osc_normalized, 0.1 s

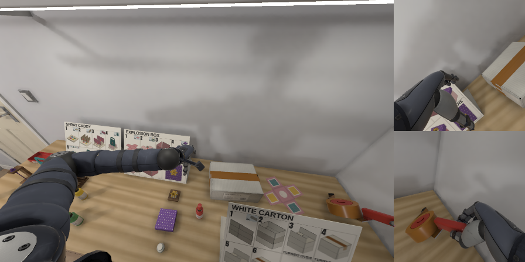R 476 -629 1021, 20 14 -97, 59 -81 1, 15, tips 21 29 124, 19 61 125, 4 58 125, -12 52 121, -27 55 109. L 506 164 1058, 17 0 -99, -98 6 -17, 96, tips 15 12 123, 21 -106 124, 4 -106 126, -13 -107 122, -28 -105 102. Base. Camera 132 23 1569, 75 21 -63, 27 -96 0

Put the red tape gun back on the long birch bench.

[-0.005, -0.001, -0.001, 0.000, 0.000, 0.000, 1.00, -0.002, -0.009, 0.006, 0.000, 0.000, 0.000, -0.001, 0.009, 0.005, 0.000, 0.000, 0.000, 0.000, 0.000, 0.000, 0.000, 0.000, 0.000, 0.000, 0.000, 0.000, -1.00, 0.000, 0.000, 0.000, 0.000, 0.000, 0.000, 0.000, 0.000, 0.000, 0.000, 0.000, 0.000, 0.000, 0.000, 0.000, 0.000, 0.000, 0.000]
